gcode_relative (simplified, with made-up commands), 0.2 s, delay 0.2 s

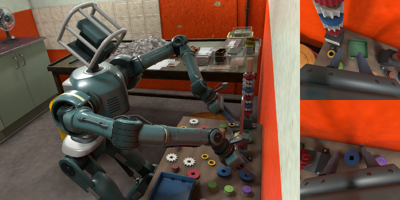R 675 -94 47, 60 26 -76, 39 -92 -1, 63. L 585 175 89, 67 8 -74, 13 -99 1, 42. Base. Camera 675 -863 741, -38 80 -46, 92 37 -12

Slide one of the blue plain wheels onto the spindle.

T2 G91 G1 X0.0 Y25.4 Z-14.1 A-0.1 B-0.1 C6.3 S41.9
